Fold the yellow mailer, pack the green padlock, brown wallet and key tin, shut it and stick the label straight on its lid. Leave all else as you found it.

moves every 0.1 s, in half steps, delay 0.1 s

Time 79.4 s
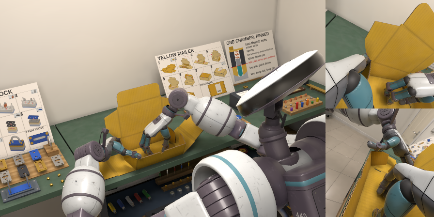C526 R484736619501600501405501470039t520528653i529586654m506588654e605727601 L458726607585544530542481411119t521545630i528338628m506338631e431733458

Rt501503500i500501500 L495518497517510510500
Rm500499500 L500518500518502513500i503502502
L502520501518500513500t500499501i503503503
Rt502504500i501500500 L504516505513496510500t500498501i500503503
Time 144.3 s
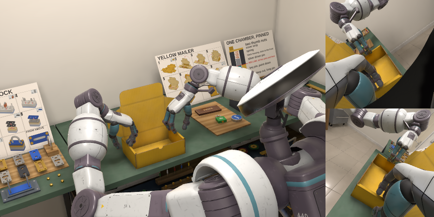C526 R509720638498600501410498456030t521532653i530584654m506581652e634685617 L449719608501600502410502456029t521468653i530417654m506421651e436715502

R484526496 L510530510
R481526494m500510506 L516530512m499485508
R484524496m500513507 Li499501500
R490506501m500501499 L508528507m499478510
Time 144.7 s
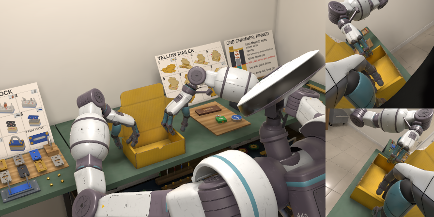C526 R507722636499600500410499456032t521532653i530584654m506585656e632686617 L451719609500600502410501456026t521468653i531415655m506428648e436716503

Rm500497497 L504526505m499474511
Lm499471511
Lm499468512
Lm499465512
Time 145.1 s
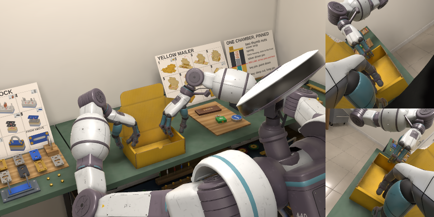C526 R506723636500600500410500456032t521532653i530584654m506585654e631686617 L452719609500600502410500455025t521468653i530416655m506429648e436715503

Lm499463512
R498504508 L506528506496502500500m499461511
R499506509 Lm500502499
Lm500518496
